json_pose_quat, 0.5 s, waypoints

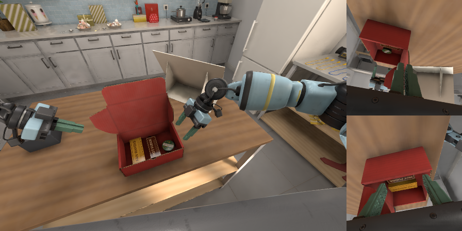R 463 -83 116, -13 54 -83, -97 -24 0, 70. L 465 290 177, 17 -71 -68, 97 25 -1, 4. Base. Head -7 46. Camera 149 -9 533, 69 -8 -72, -11 -99 0
{"right": {"position": [0.463, -0.083, 0.116], "rotation": [0.179, -0.754, 0.591, 0.225], "gripper": 0.070}, "left": {"position": [0.465, 0.290, 0.177], "rotation": [0.313, 0.560, 0.725, -0.251], "gripper": 0.004}, "base": [0.000, 0.000, 0.000], "head": [-0.115, 0.804]}

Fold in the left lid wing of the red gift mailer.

{"right": {"position": [0.461, -0.074, 0.075], "rotation": [0.180, -0.754, 0.591, 0.226]}, "left": {"position": [0.515, 0.262, 0.176], "rotation": [0.316, 0.559, 0.723, -0.255], "gripper": 0.000}}
